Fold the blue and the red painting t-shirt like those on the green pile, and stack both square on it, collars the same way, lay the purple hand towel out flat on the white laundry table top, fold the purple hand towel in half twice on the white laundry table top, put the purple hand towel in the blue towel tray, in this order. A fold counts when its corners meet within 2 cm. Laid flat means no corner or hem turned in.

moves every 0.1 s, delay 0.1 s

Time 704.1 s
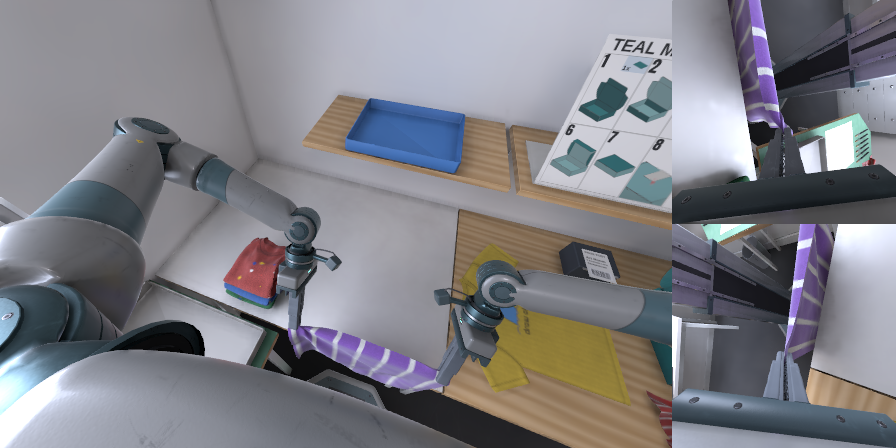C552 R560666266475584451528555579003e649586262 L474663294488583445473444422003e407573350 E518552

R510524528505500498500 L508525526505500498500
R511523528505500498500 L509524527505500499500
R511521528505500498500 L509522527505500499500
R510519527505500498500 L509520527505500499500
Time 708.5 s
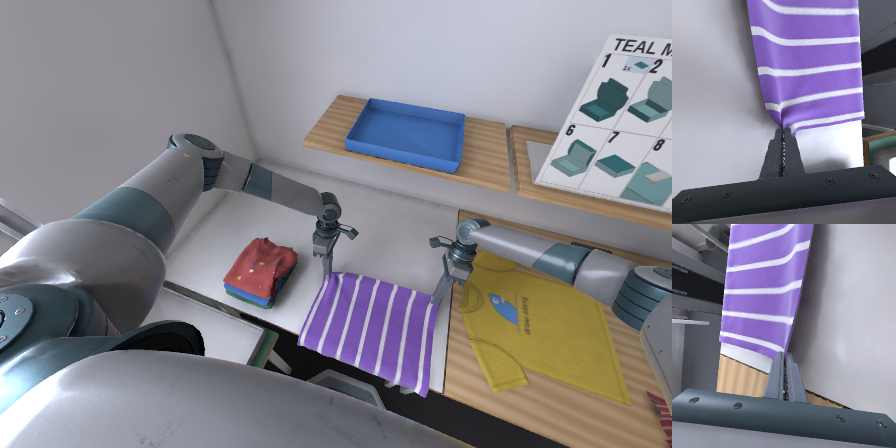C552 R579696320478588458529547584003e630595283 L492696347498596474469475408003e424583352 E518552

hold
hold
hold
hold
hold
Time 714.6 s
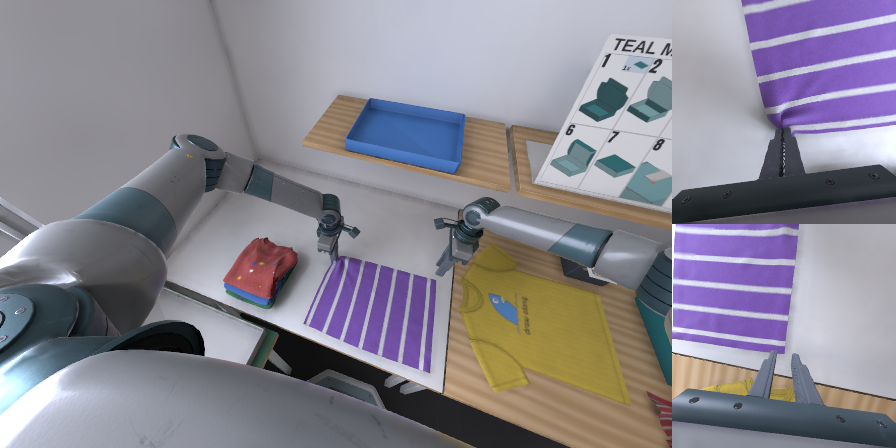C552 R587688345490599492532511594027e633585285 L498700363506600498467501406003e425583353 E518552

hold
R499498498
L500499499
hold
hold
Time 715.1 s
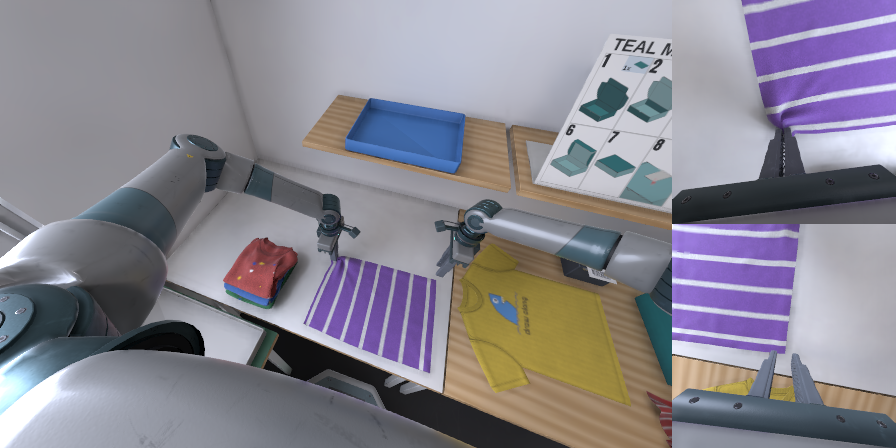C552 R586687344491599495533508594027e635583283 L498700363506600498467501406003e425583352 E518552

L500498500500500500517
L500496501500500500523
L500494503
L500492505499500499508
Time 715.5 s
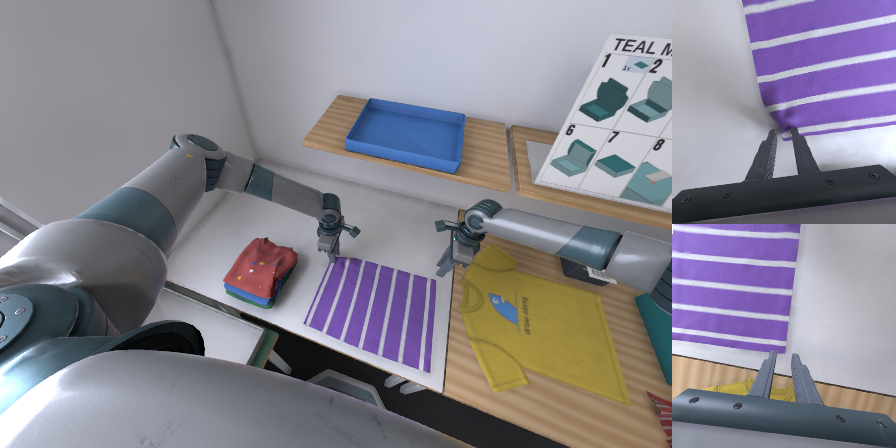C552 R586687344491599495533508594027e635583283 L498699364506600498467500406026e425583353 E518552

L501489506
L501487507
L501485506
L501485505
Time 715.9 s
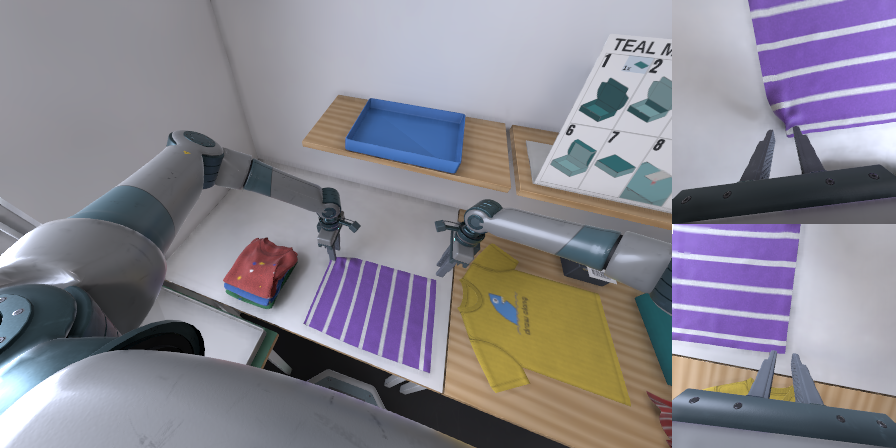C552 R586687344491599495533508594027e635583283 L499696366507600497467500405034e424581353 E518552

L501485503
L501487501
L500489500e503492503
L500491500e504493503
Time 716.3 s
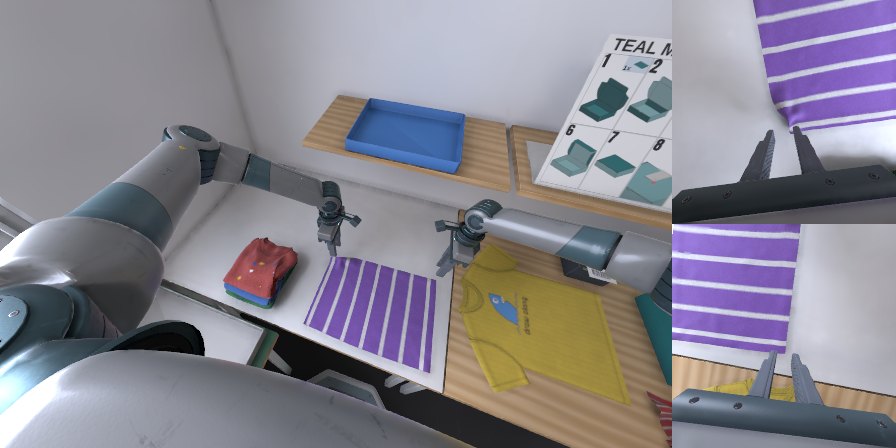C552 R586687344491599495533508594027e635583283 L499691367507600497467500406034e424579354 E518552

Le504496502
L500497499
hold
hold
L497499494500500500492
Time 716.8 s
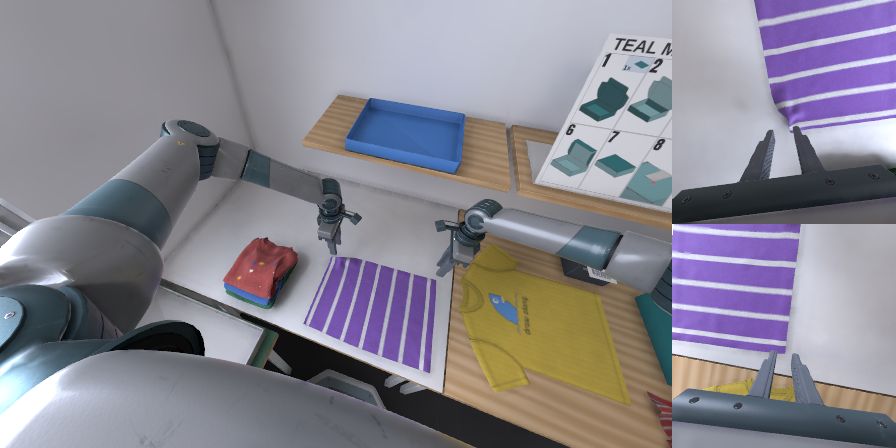C552 R586687344491599495533508594027e635583283 L499690367507600497467500406034e424576354 E518552

L495499489
L492501483
L490503478
L489508474
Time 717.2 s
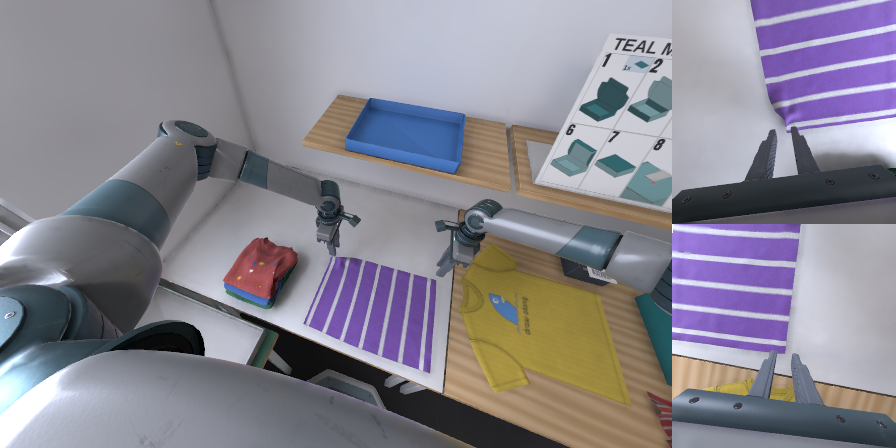C552 R586687344491599495533508594027e635583283 L498690365507600497467500406026e422576354 E518552

L488511473500500501500
L489516475
L491518479
L494521483
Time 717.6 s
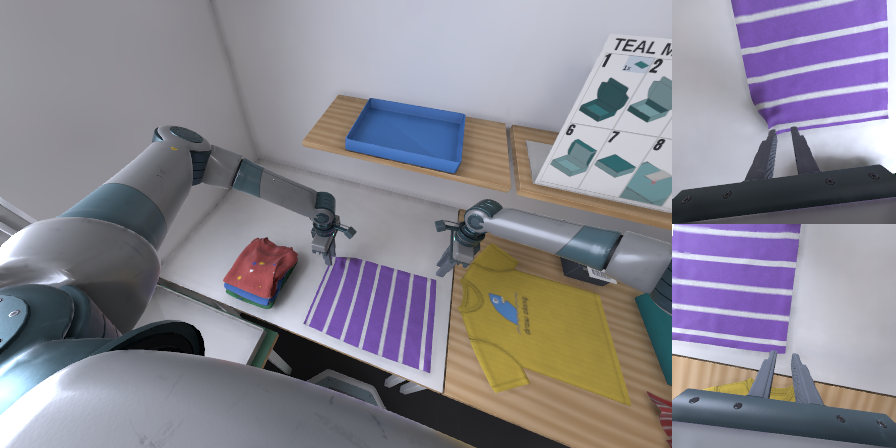C552 R586687344491599495533508594027e635583283 L494693357506600498467500406026e419579352 E518552

L496522487
L498519491
L498516494
L499509497e505506499
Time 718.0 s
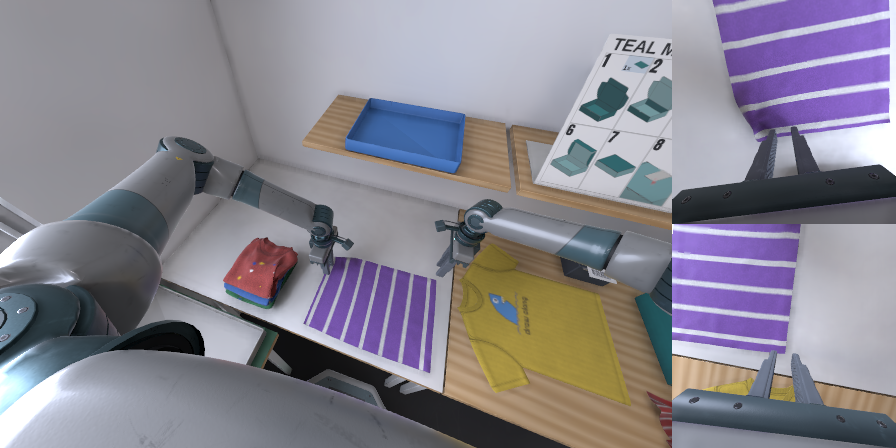C552 R586687345491599495533508594027e635583283 L493701352506600497467499406026e419584351 E518552

Le504502500
hold
hold
hold
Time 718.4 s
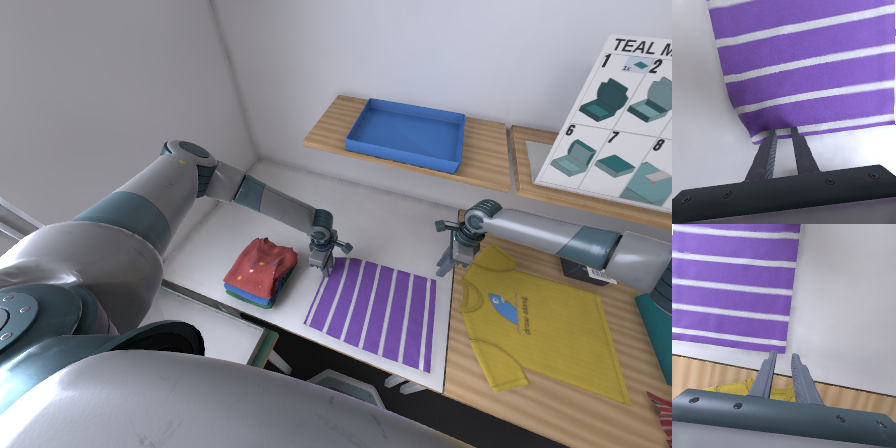C552 R586687345491599495533508594027e635583283 L492703352506600497467500406026e420586351 E518552

L500500499
hold
L500501499
hold
L500501499501500500495
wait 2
L499501499
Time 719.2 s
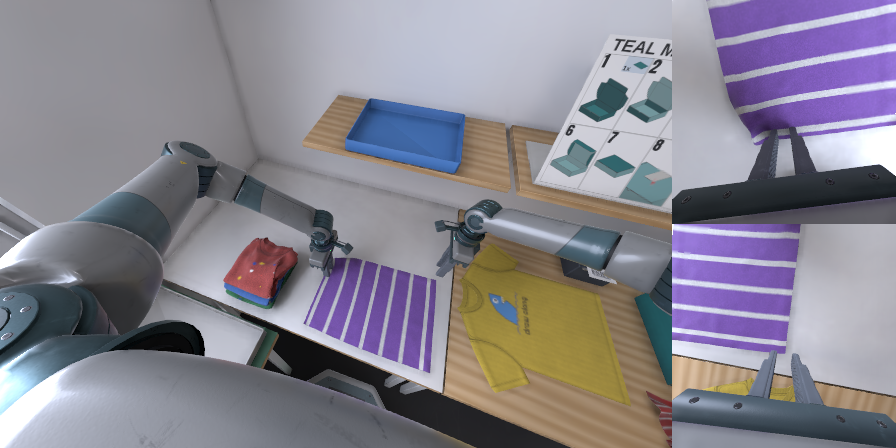C552 R586687345491599495533508594027e635583284 L493704352506600498467500406021e420586351 E518552

hold
hold
hold
L499502499
hold
L499501499
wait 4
L499502499
hold
L499501499
hold
hold
hold
L499502499
hold
L499501499
hold
hold
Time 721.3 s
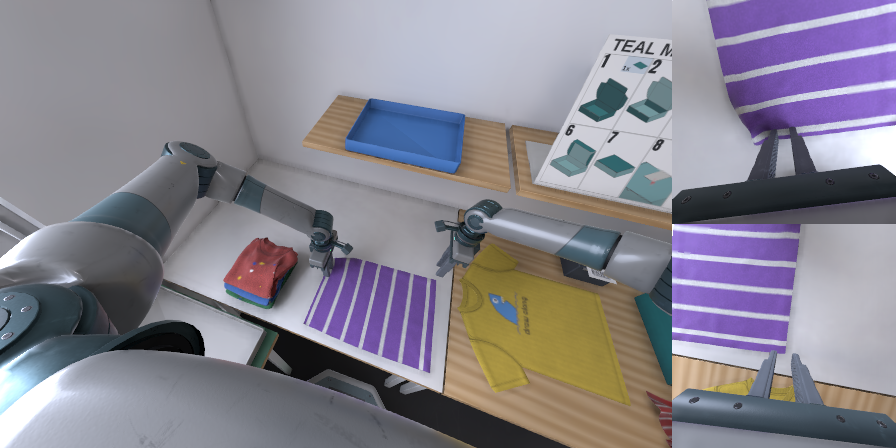C552 R586687345491599495533508594027e635583284 L493704352506600498467500406021e420586350 E518552

hold
L499502499
hold
L499501499
hold
hold
L499502499
hold
hold
L499501499
hold
hold
hold
hold
L499502499
hold
hold
L499501499
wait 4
L499502499
hold
hold
L499501499500500500494
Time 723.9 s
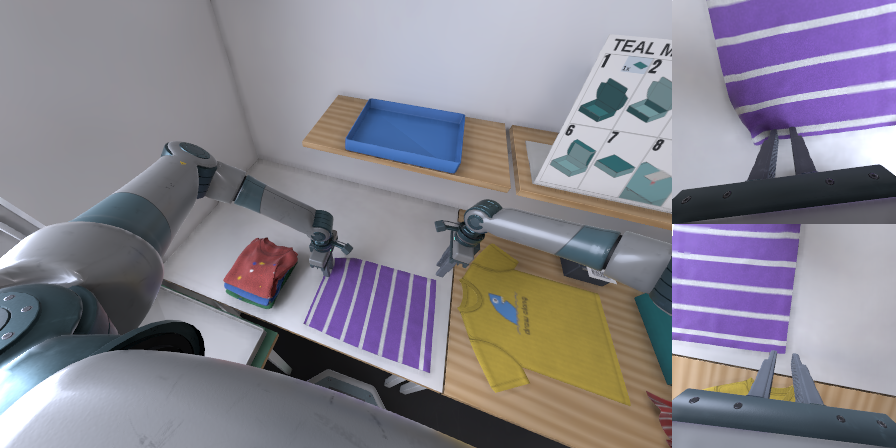C552 R586687345491599495533508594027e635583284 L493704352506600498467500406021e420586351 E518552

hold
hold
hold
L499502499500500500495
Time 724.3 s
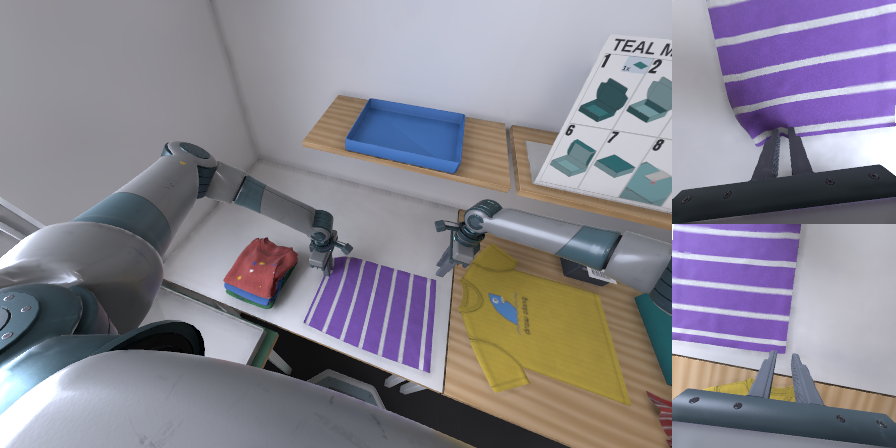C552 R586687345491599495533508594027e635583284 L493704352506600498467500406016e420586350 E518552

hold
L499501499500500500497
hold
L499501499500500500497
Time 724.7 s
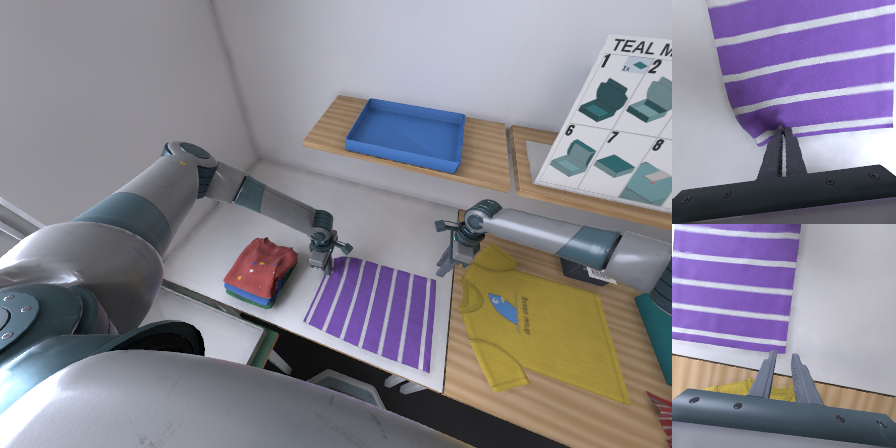C552 R586687345491599495533508594027e635583284 L493704352506600498467500406006e420586351 E518552

L499502499
hold
hold
L499501499
hold
hold
L499502499
hold
hold
L499501499
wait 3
L499502499
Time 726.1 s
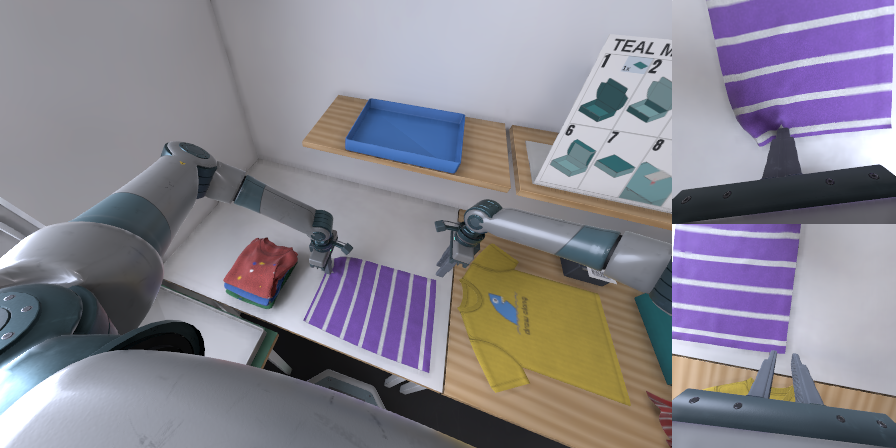C552 R586687345491599495533508594027e635583284 L493704352506600498467500406000e420586351 E518552

hold
hold
L499501499
hold
hold
L499502499
hold
hold
L499501499
hold
hold
L499502499
hold
hold
L499501499
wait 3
L499502499
hold
hold
L499501499
hold
hold
L499502499
hold
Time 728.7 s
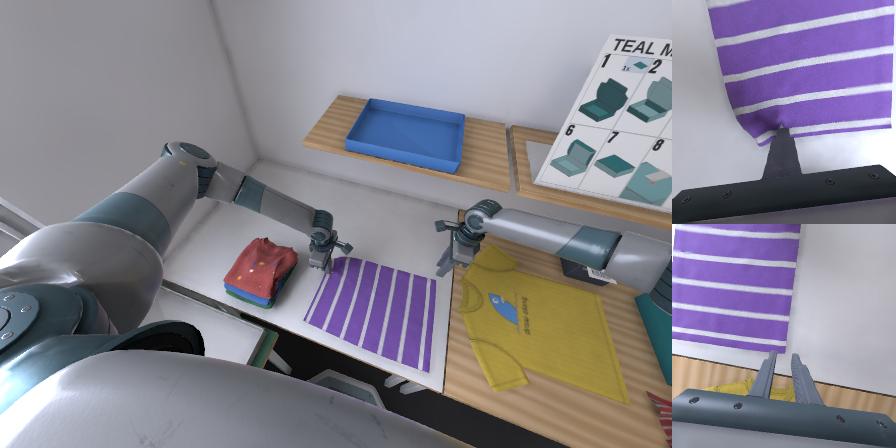C552 R586687345491599495533508594027e635583284 L493704352506600498467500406000e420586351 E518552

hold
L499501499
hold
hold
L499502499
hold
hold
L499501499
hold
hold
L499502499
hold
hold
L499501499
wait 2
L500496499502500499500
L500493499503500498500
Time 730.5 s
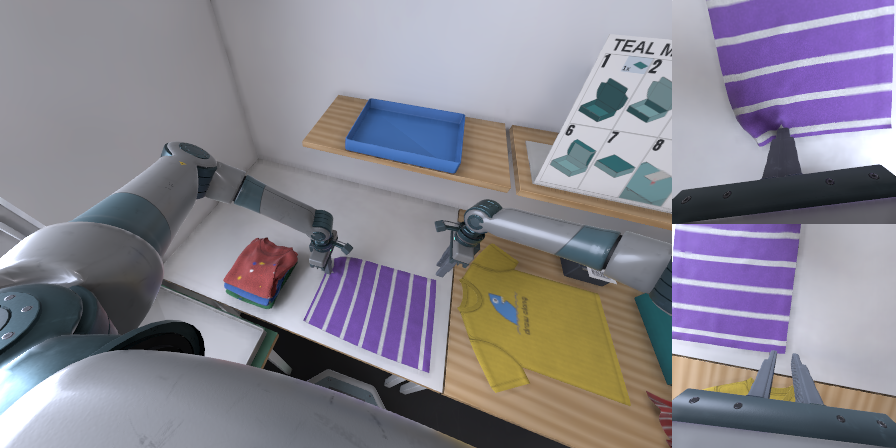C552 R586687345491599495533508594027e635583284 L493704352506600498467500406000e420586350 E518552

L500489499505500497500
L501486498507500496500
L501482497509500494500
L501480497511500493500
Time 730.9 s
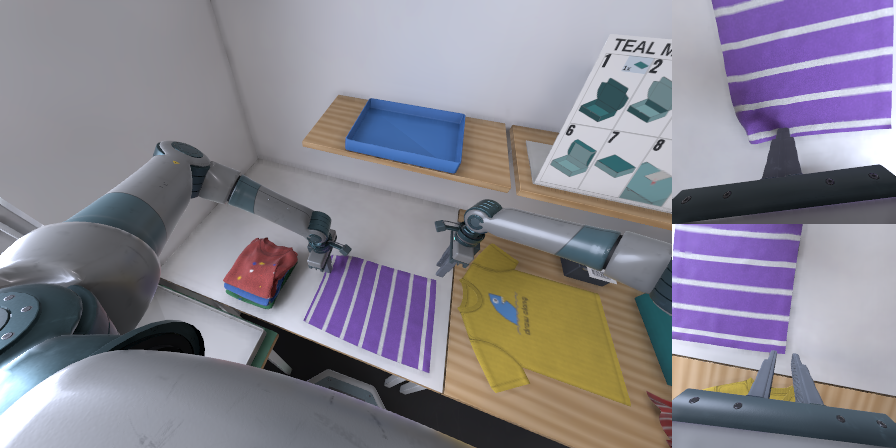C552 R586687344491599495533508594027e635583283 L493700351510599504467507406000e417585350 E518552

L502478496513501492500
L503477495514501491500
L504477494514501490500
L503479494513501491500
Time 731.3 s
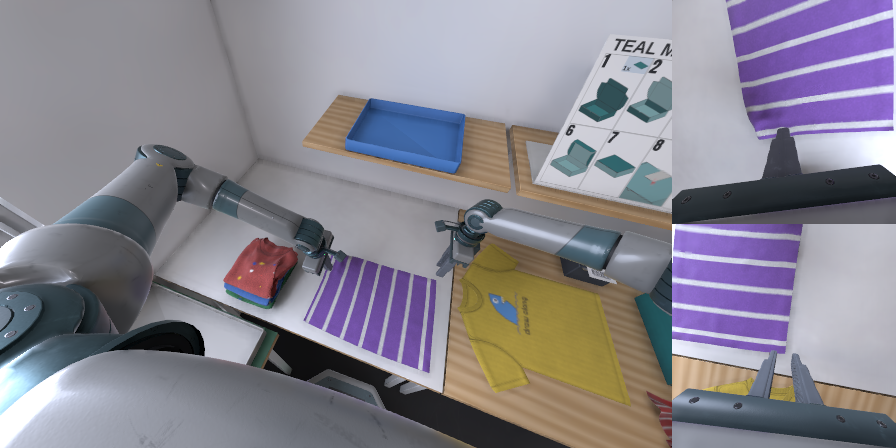C552 R586687345491599495533508594027e635583283 L494693350519596518468524408000e409586347 E518552

L503482495511501492500
L503485495510501493500
L502489496508500495500
L502491496506500496500
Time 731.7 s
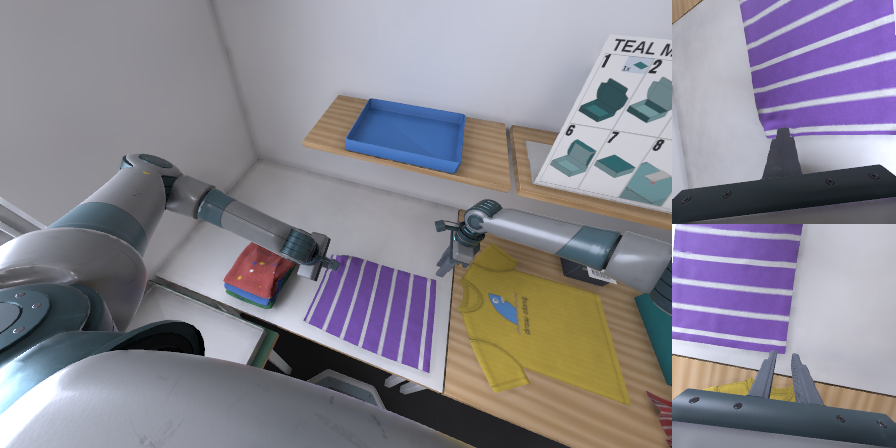C552 R587687345491599495533508594027e635583284 L495687349528591530470538413000e402588343 E518552

hold
hold
hold
hold
L499500499498500502540e506493506
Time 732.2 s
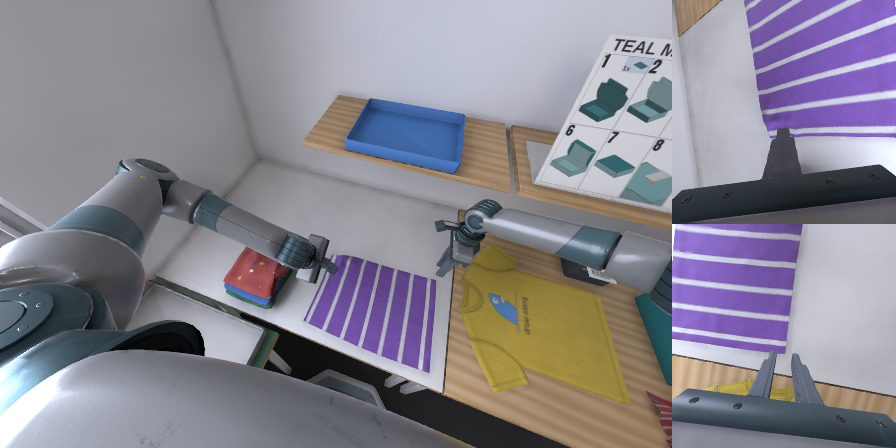C552 R587687345491599495533508594027e635583284 L495686348530589534471542414000e400590342 E518552

L499501499495500504500
L498505501491500506500
L497509501487499509500
L496516502484499511500
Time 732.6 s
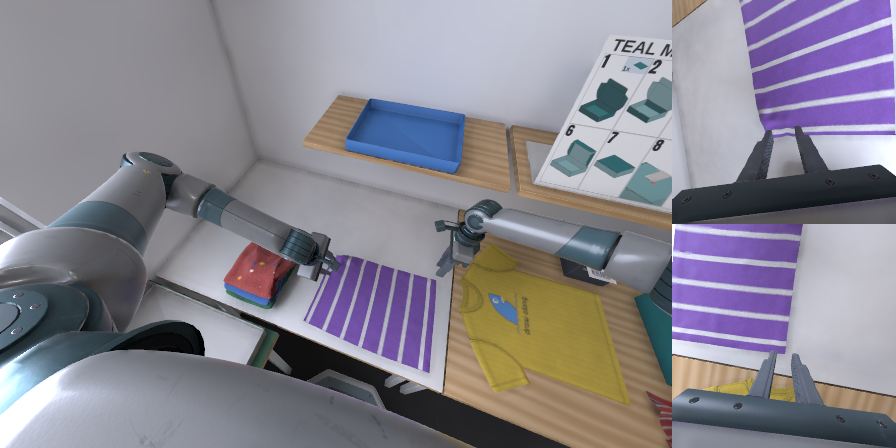C552 R587687345491599495533508594027e635583284 L494687349526593528469535412040e402587344 E518552

L496521503482499513500
L495526503482499513500
L495528504484499511500
L496529503488499508500
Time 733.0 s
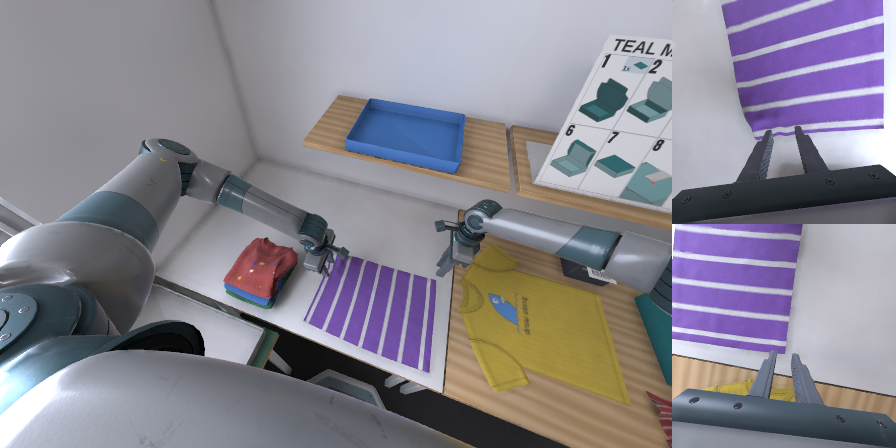C552 R586687345491599495533508594027e635583284 L493695350512599509467512406040e411583349 E518552

L497527502491499506500
L498518500
L499509500
hold
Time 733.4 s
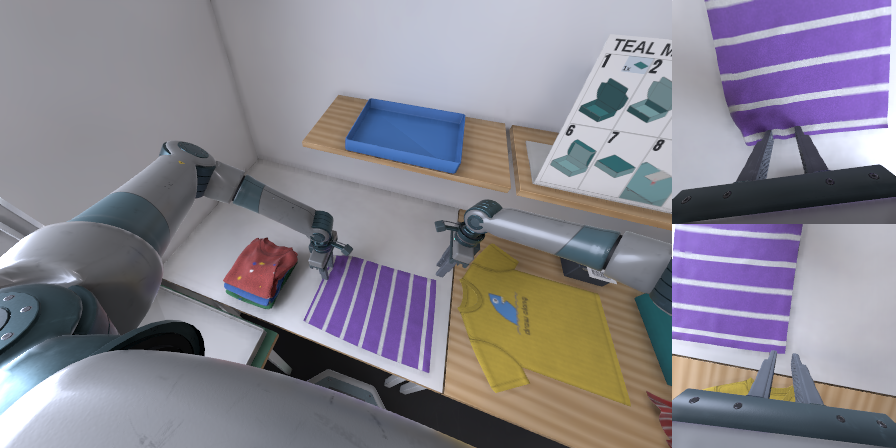C552 R586687344491599495533508594027e635583283 L492703351505600498467500405040e419586350 E518552

hold
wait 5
L499500499
L499501499
L500502499
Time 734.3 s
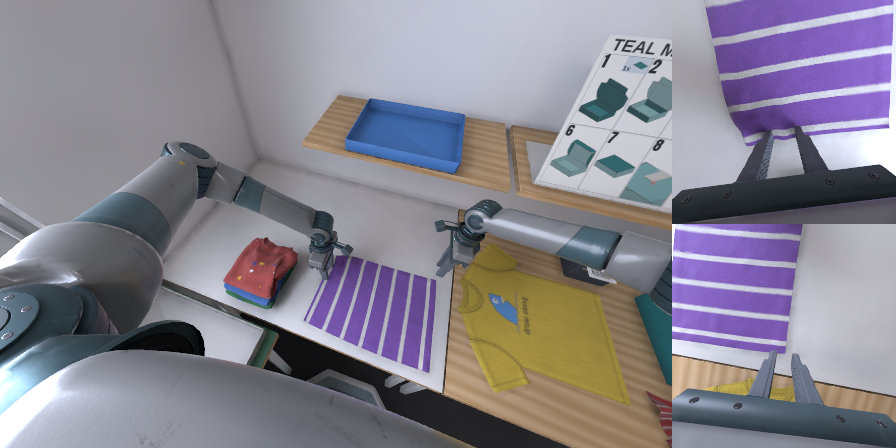C552 R586687345491599495533508594027e635583284 L492704351505600499467500405040e420586350 E518552

L500503499
L500502499500500500494
hold
hold
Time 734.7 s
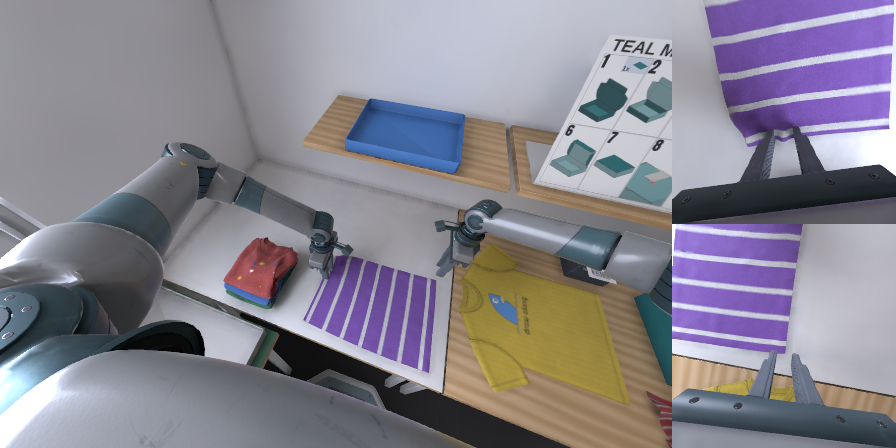C552 R586687345491599495533508594027e635583284 L492704351505600499467500405034e420587350 E518552

L499502500
L499502500500500500495
hold
L499502499500500500497
hold
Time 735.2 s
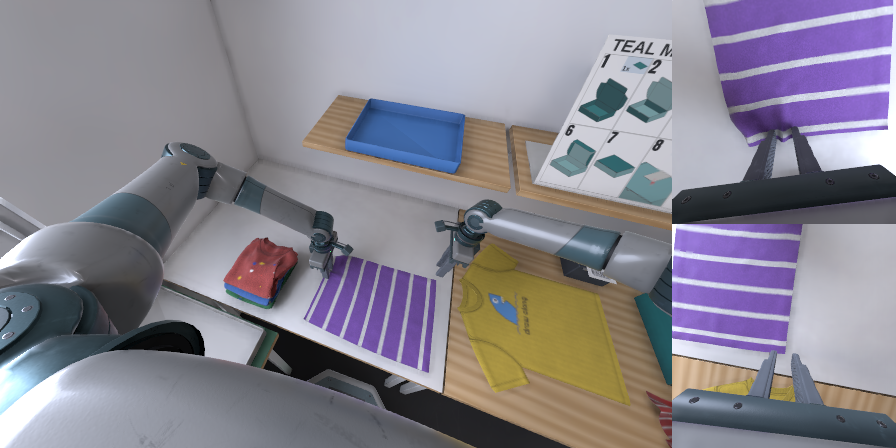C552 R586687345491599495533508594027e635584284 L492704351505600498467500405029e420587350 E518552

L499502499500500500497
hold
L499502499500500500497
hold
